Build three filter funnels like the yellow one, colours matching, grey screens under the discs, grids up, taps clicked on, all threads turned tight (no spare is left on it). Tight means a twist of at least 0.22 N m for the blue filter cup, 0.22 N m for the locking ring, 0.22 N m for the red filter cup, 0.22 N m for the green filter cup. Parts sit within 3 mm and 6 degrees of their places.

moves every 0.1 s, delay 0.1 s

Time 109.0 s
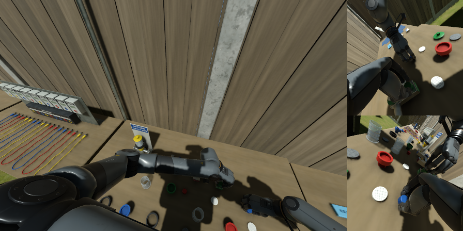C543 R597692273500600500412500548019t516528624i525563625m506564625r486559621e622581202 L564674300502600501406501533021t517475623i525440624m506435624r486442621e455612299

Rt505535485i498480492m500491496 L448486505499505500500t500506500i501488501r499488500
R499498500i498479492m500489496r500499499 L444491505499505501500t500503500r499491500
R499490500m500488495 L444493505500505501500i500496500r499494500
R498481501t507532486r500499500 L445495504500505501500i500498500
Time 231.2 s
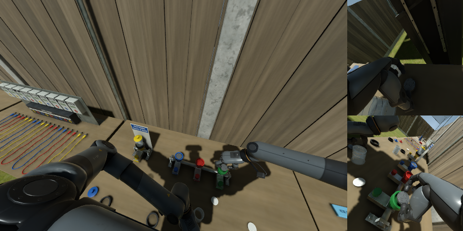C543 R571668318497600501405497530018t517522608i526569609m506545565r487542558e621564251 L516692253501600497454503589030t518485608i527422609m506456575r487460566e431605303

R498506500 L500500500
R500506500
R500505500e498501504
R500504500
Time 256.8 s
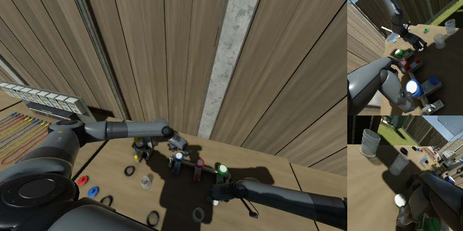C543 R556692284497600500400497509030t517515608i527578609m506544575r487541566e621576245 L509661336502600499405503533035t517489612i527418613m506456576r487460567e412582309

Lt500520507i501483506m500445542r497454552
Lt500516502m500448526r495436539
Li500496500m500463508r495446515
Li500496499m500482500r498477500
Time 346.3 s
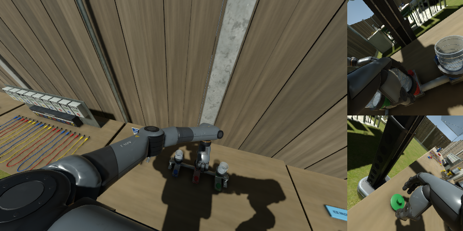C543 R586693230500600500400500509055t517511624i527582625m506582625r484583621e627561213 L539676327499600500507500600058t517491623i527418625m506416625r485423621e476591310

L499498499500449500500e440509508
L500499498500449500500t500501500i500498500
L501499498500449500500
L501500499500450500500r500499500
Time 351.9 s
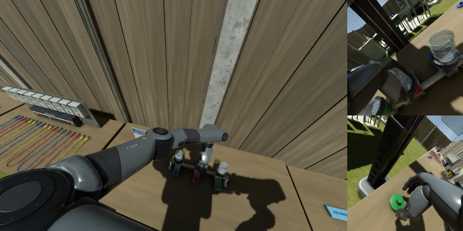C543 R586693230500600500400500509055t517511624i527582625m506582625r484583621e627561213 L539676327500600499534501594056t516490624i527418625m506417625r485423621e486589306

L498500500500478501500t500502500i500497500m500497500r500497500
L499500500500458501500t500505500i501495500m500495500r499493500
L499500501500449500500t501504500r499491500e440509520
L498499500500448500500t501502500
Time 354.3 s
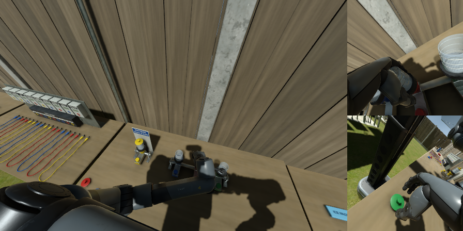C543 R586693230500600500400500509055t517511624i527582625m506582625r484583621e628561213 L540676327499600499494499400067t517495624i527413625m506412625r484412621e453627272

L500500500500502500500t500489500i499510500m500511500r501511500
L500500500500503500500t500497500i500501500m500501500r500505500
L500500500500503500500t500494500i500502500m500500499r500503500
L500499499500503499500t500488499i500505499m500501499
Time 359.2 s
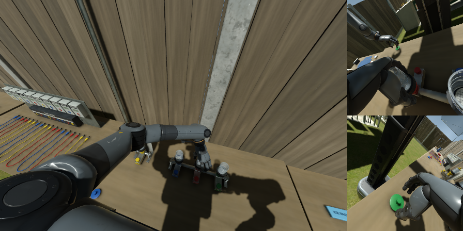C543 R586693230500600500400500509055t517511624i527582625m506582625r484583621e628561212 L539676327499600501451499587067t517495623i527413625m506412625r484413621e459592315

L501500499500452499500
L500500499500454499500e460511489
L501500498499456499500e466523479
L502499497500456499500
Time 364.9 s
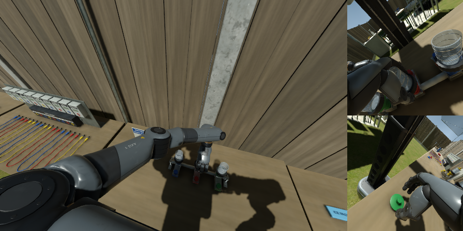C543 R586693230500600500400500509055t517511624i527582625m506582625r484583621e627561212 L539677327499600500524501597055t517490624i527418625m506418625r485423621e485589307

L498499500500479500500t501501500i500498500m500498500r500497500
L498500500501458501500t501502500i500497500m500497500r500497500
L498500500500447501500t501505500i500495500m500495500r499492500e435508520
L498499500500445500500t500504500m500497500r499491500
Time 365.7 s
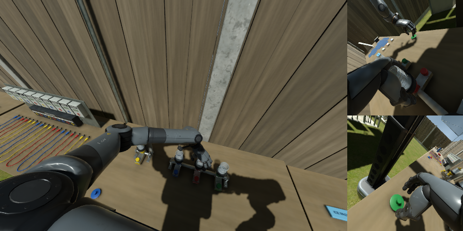C543 R586693230500600500400500509055t517511624i527582625m506582625r484583621e628560213 L539677327498600501419498559067t517495624i527413625m506412625r484412621e448593315

L501500498500455499500
L501500498500456498500e472530471
L501500497500456499500
L501500497500453499500
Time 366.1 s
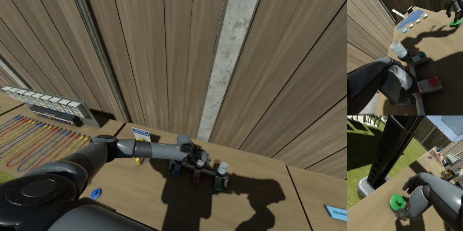C543 R586693230500600500400500509055t517511624i527582625m506582625r484583621e628561213 L539677327498600500400498497066t517495624i527412625m506412625r484412621e434601307

L502500498501453499500
L501500499501469500500
L501500500501488500500
L500500501
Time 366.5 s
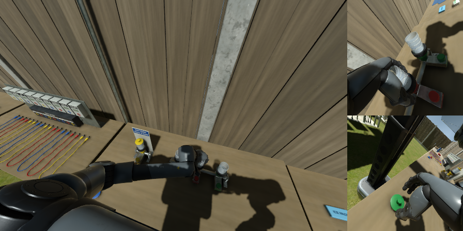C543 R586693231500600500400500509055t517511624i527582625m506582625r484583621e628561213 L540676327499600499416499446066t517495624i527412625m506412625r484412621e433617290

hold
hold
hold
hold
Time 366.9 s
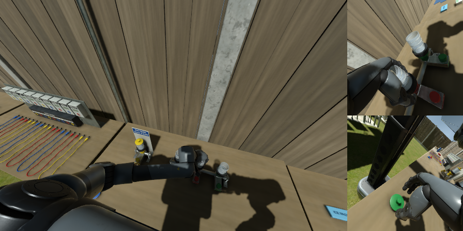C543 R586693230500600500400500509055t517511624i527582625m506582625r484583621e628560212 L540677327499600500416499446066t517495624i527412625m506412625r484412621e433617288

L501499499
L500500499
hold
hold
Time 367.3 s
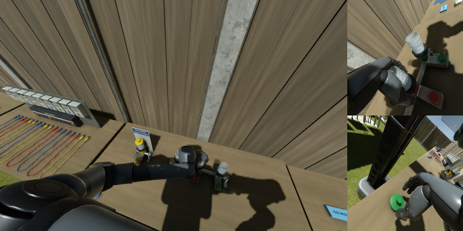C543 R586693230500600500400500509055t517511624i527582625m506582625r484583621e628561213 L540677326499600500416499446066t517495624i527412625m506412625r484412621e433617288

hold
L500499500500501500500t500494500i500505500m500506500r500505500
L500499500500502500500t500489500i499511500m500511500r501511500
L500500500500503500500t500495500i500502500m500501500r500505500
L499500500500503500500t501490500i500505500m500501499
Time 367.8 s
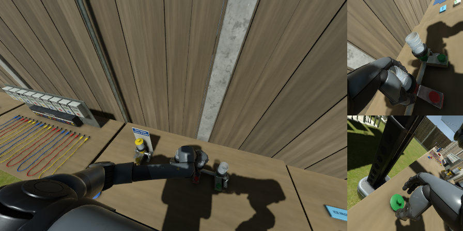C543 R586693230500600500400500509055t517511624i527582625m506582625r484583621e628561213 L540676326499600500415499447058t517490624i527416625m506415625r484417621e433617289

L498500499500503500500t501483498i499508499m500503498
L499500499500506500500t501481497i499511499m500506499
L500499500500522500500t501479496i499516498m500511499r500501500
L500499500500539499500i499517498m500513499r501506500
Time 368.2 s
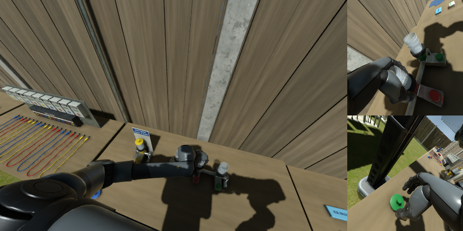C543 R586693230500600500400500509055t517511624i527582625m506582625r484583621e628561213 L540677326499600500412499452053t517484624i527416625m506414624r484418621e433616291

L500499501500545499500
L499499501499544499500t503479496
L499498501499537499500m500510498
L499498500500528499500
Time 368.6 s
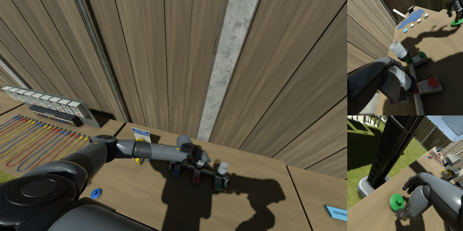C543 R586693230500600500400500509055t517511624i527582625m506582625r484583621e628560212 L540677326499600500401499511053t516486623i527418625m506416625r485423621e435598309

L500498500500522499500
L500498500499521500500
L500498499499521500500
L500498499500521499500
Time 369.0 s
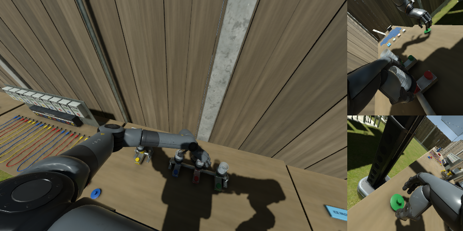C543 R586693230500600500400500509055t517511624i527582625m506582625r484583621e628560213 L539677326499600500412499547053t516486623i527418625m506416625r485424621e442593314

L500498499500520499500
L500498499500520500500
L499498499500521500500
L499498499499521500500
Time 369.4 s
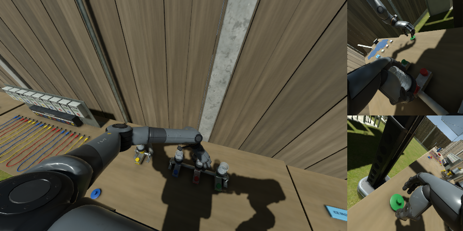C543 R586693230500600500400500509055t517511624i527582625m506582625r484583621e628560212 L539677326499600500430499571053t516486623i527418625m506416625r485424621e450593314

L499499499499521500500
L499499499500521499500
L499498498500517499500
L499499499500493500500
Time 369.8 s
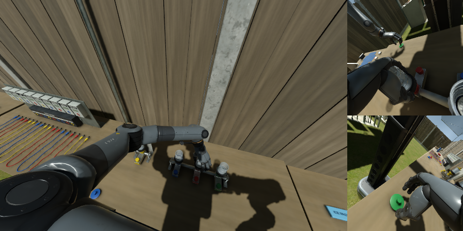C543 R586693230500600500400500509055t517511624i527582625m506582625r484583621e627560212 L539677327500600500454500589053t519486624i527418625m506417625r485424621e459593314

Lt498476496i499513499m500508499
hold
hold
hold
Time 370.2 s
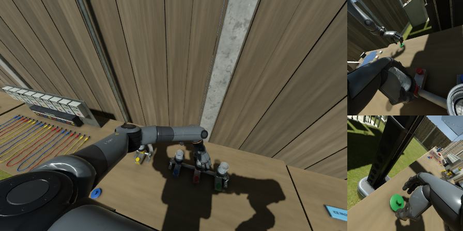C543 R586693230500600500400500509055t517511624i527582625m506582625r484583621e628561213 L539677327500600500449500586052t516486623i527419625m506416625r485424621e458593314

L501500500500504500500
L501500500500509500500
L501500500500511500500t502475495i499514498m500510498
L500500500500510500500
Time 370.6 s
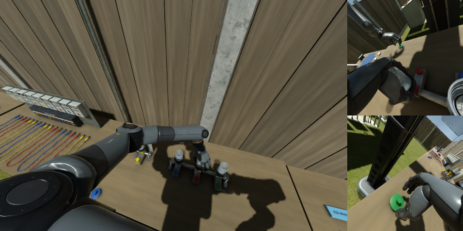C543 R586693230500600500400500509055t517511624i527582625m506582625r484583621e628561213 L539677327500600500454500589052t518486624i527419625m506417625r485424621e459593314

L500500499500507500500
Lt497474495m500509499
L499500499
Lt495474495
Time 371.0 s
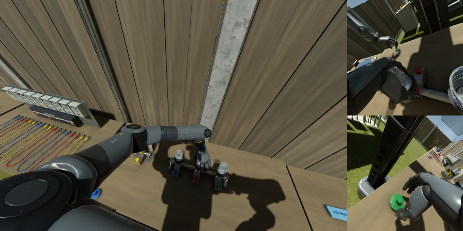C543 R586693230500600500400500509055t517511624i527582625m506582625r484583621e628561213 L539677327500600500462500593052t521486624i527419625m506417624r485424621e462593314

Rt500503500i500497500m500497500r500497500 Lt495475495i499514498
Rt500509500i499492500m500491500r501492500
Rt500512500i499488500m500488500r501488500
Rt500503500i500496500m500496500r501494500 Lt495476495i499513498
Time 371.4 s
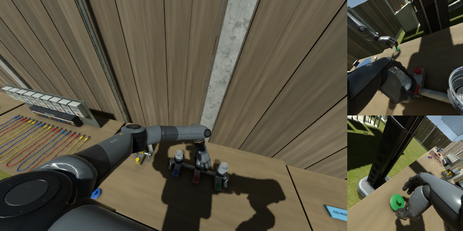C543 R586693230500600500400500509049t517514624i526579625m506579625r485579621e628561213 L539677327500600500462500592052t520486624i527419625m506417625r485424621e462593314

Rt501504499i500498499m500499499r501494500
Rt501500500i500498500m500497500r500498500
Rt500503500i500496500r500497500
Rt500503500 Lt495477496i500513499m500508499
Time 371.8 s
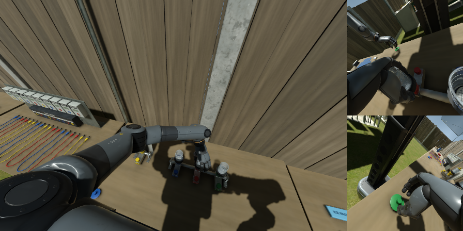C543 R586693230500600500400500509035t517521623i526573624m506572624r485570621e628561213 L539677327500600500462500592052t519486624i527419625m506417625r485424621e462593314

Rt500502500i500499500
Rt500508499i500497500m500497499
Rt499500500i500501500m500499500 Lt494477495i500513498
Rt500505499i500497499m500498499
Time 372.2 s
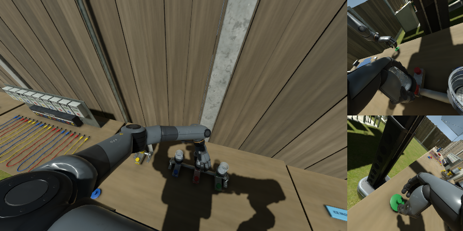C543 R586693230500600500400500509029t517524623i526569624m506569625r485569621e628561213 L539677327500600500462500592052t519486624i527419625m506417625r485424621e462593314

Rt500498500i500500501m500501500
hold
Rt500498501i500501501 Lt495475495i500513498m501509498
hold
Ri500500499
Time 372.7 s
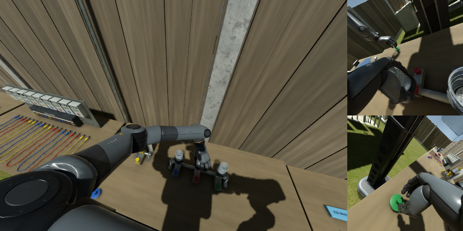C543 R586693230500600500400500509028t517524623i526569625m506569624r485569621e628561213 L539677327500600500462500592052t518486623i527419624m506417625r485424621e462593314

R500501500
R499506500
R498512500
R499514499
R498512499
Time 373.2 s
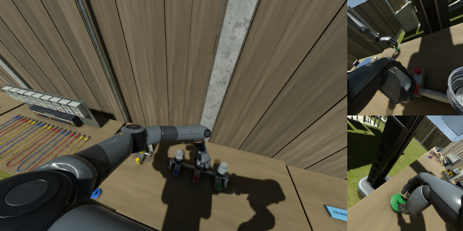C543 R585695230500600500400500509028t517524624i526569624m506569624r485569621e628563213 L539677327500600500462500592052t518486623i527419624m506417625r485424621e462593314

hold
R500502500
Lt494475495i500513499m501509499
hold
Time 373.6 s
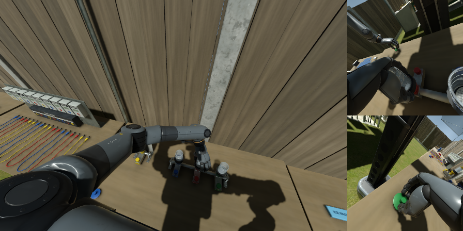C543 R585698230500600500400500509028t517524624i526569624m506569624r485569621e628566214 L539677327500600500462500592052t518486623i527419624m506417625r485424621e462593314

Rt500503500i500499500m500498500r500497500 Lt495481497i500510499m501507499
Rt500506500i500496500m500496500r500495500 L501500499500503500500t499494500i500504500m500503500
R500501500m500496500r500495500 L501500499500504500500t500501500i500499500m500499500r500499500
Rt500505500i500496500m500496500r500494500 L501500500500505500500t500501500r500498500
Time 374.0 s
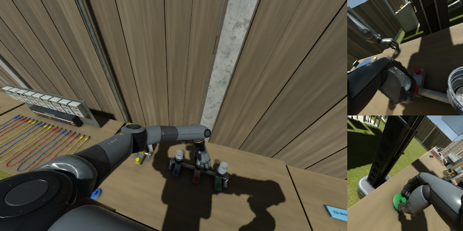C543 R585699230500600500400500509022t517528624i525567624m506566624r486565621e628566214 L539677327500600500463500593054t518488624i527419625m506417625r485424621e462593314

Rt500505500i500496500m500496500r500494500 L500498500500504500500t499501500i500498500m500498500r500497500
Rt500505500i500496500m500496500r501494500 L501486500t499501500i500497500m500497500r500497500
Rt500505500i500496500m500495500r501494500 L500472500500501500500t499506500i501494500m500494500r499493500e490486510
Rt500505500i500496500m500495500r501494500 L497459499t499506500i500496500m500496500r499491500e482480514
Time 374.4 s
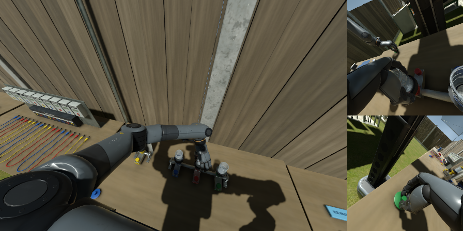C543 R585699230500600500400500509011t517534624i525562624m506561624r486558621e627566214 L539673327500600500467500594059t518490624i527416625m506414625r485420621e462592314

Rt500500499i500501500m500495500r501494500 L491453497500499500500t499504500m500499500
Rt500504499i500499500m500500499r500500499 L475462491499495500500i500499500
Rt501508497i500497499m500500499 L459477484499492501500
Rt501510497 L449493480499491501500
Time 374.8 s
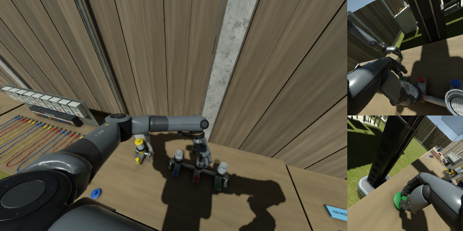C543 R585699230500600500400500509009t517534624i525561625m506559625r487554621e627566214 L532656324500600500462499593067t517495624i527412625m506411625r484412621e449584319

R499498500t501508498m500498499 L446501479499491500500
R500491500i500496499m500497499 L446506479499491500500e441491484
R500482502500501500500 L448507479500491500500e446487481
R499474510500502500500i500495498 L448508479500491501500
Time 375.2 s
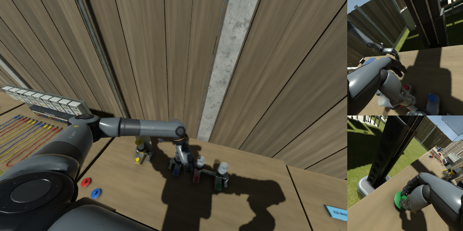C543 R585696230500600500400500509008t517536623i525562625m506560624r487555620e628565214 L510657316500600500450500587067t517495624i527412625m506411625r484412621e423581315

R497469520500502500500 L448508479500491501500
R494466531500502500500 L447508479499491500500
R493467538500503500500 L447508480499491500500
R493468542500503500500 L447508480500491500500
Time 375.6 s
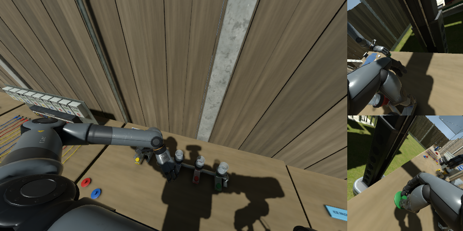C543 R583683241500600500401500513008t517536623i525561624m506560624r487555620e628555213 L487660307500600500439500579067t517495624i527412625m506411625r484412621e402575304

R493470542500503500500t500508498 L447508481500491500500
R493471542500503500500m500497499e500488508 L447509483500492501500
R494472543500503500500e500490510 L447511486500492501500
R493473545500503500500i500495499e500494512 L446512489500491501500
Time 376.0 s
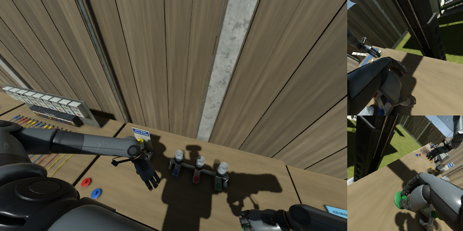C543 R580671259500600500401500517007t516536624i525561624m506560625r487555620e628549215 L464664299500600500429500570067t517495624i527412625m506411625r484412621e388563290

R492475545500503500500t501508497e500497514 L445514492500491500500
R491476546500503500500 L445515495500491500500
R492478547500503500500m500496498 L445517497500491501500
R492481548500503501500t501509497i500494498 L445517500500491501500
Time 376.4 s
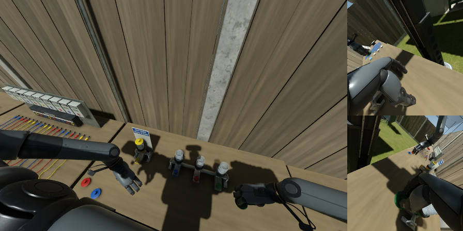C543 R577659278501600500402501521007t516537623i525561625m506560625r487555620e628547221 L441670295500600500420500560067t517495624i527412625m506411625r484412621e383552280

R492483549501503501500 L446518501500491501500
R492484550501503500500 L446518501500491501500
R492486549500503500500e495502533 L446518501500492500500
R492489548501503500500e493503535 L446518501500492500500
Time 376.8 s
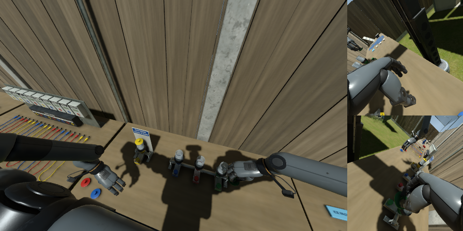C543 R574652299500600500403500525007t516536623i525561624m506559624r487555620e627549232 L418678296500600500412500548067t517495624i527412625m506411625r484412621e381550277

R492494545501503500500e493508530 L446519501500491501500
R494503533500503500500e493510525 L447519500501491501500
R497512519e495511517 L451518500501492500500
R499510507 L462518500500494500500
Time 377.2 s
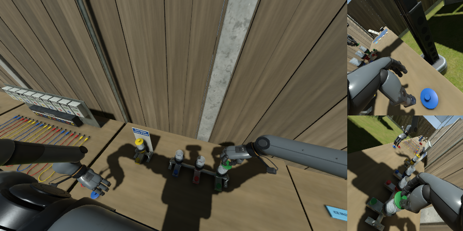C543 R571652316500600499404500529007t516536623i525561624m506559624r487555620e624551245 L396686296500600500407500536067t517495624i527412625m506411625r484412621e381555276

L475517500500495501500
R501501499 L488511499
hold
R501500500
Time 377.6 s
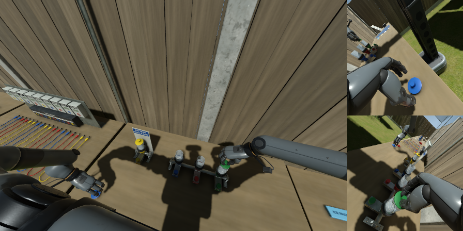C543 R571654317500600500404500530007t516536623i525561624m506559624r487555620e624554248 L386693296500600500405500530067t517495624i527412625m506411625r484412621e381564276

hold
L500500500
hold
R500501499
R501503499
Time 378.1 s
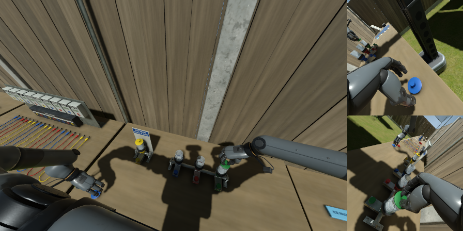C543 R571654317500600500404500530007t516536623i525561624m506559624r487555620e623554247 L386692296499600500405500531067t517495624i527412625m506411625r484412621e381564276

R502505499
R502505498
R501505498t502509498
R501505499
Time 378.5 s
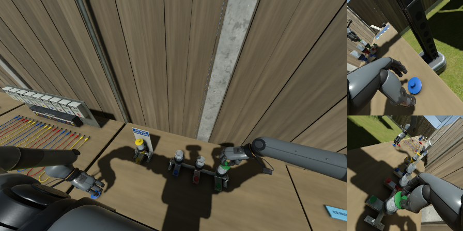C543 R572656316500600500404500530007t516536623i525561624m506559624r487555620e623555247 L386692296499600500405500531067t517495624i527412625m506411625r484412621e381564275

R500506500
R500505500
R500504500
R500503500
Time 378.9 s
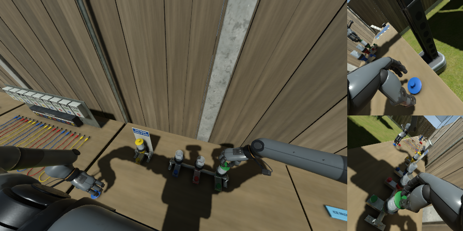C543 R572659316500600500404500530007t517536624i525561624m506559624r487555620e623557248 L386692296499600500405500531067t517495624i527412625m506411625r484412621e381564276

R500504500
R501504500
R500500500
hold
